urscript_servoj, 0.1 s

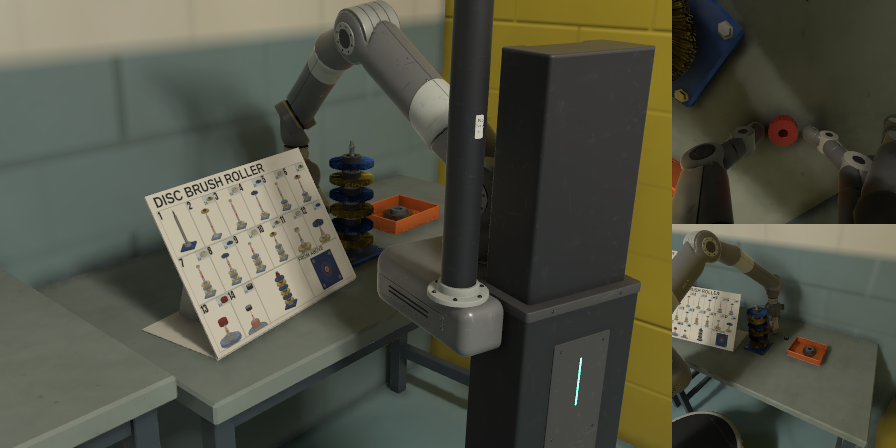R joints -13 48 -12 81 -5 61 -78, 701 58 24, 0 0 -100, 50 86 0, 52, tips 0 -39 176, 30 125 157, 0 36 178, -30 122 160. Torso joints 639. Base. Camera -873 792 651, 83 -44 -34, -47 -88 0
servoj([-0.2322, 0.8430, -0.2170, 1.4163, -0.0816, 1.0603, -1.3689])
rq_move(169)
set_thumb([0.000, -0.039, 0.176])
set_index([0.030, 0.125, 0.157])
set_middle([0.000, 0.036, 0.178])
set_ring([-0.030, 0.122, 0.160])
set_torso([0.639])
set_base([0.000, 0.000, 0.0000])

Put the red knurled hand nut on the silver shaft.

rq_move(185)
set_thumb([0.000, -0.035, 0.176])
set_middle([0.000, 0.031, 0.178])
set_ring([-0.030, 0.125, 0.156])
